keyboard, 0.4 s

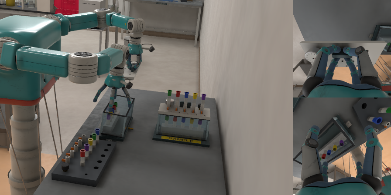R -96 579 1437, -7 100 0, -100 -7 4, 126, tips 0 -73 123, 73 0 123, 0 73 123, -72 0 123. L -27 534 1820, -1 100 0, 61 1 -79, 13, tips 0 13 122, 14 0 122, 0 -14 122, -13 0 122. Base. Camera 1555, 3 36 93, 100 -8 0

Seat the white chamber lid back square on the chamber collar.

R> d25 f1 w65 e5 j1 L> d1 w8 x13 index 0 -1 -2 ring 1 -1 -1
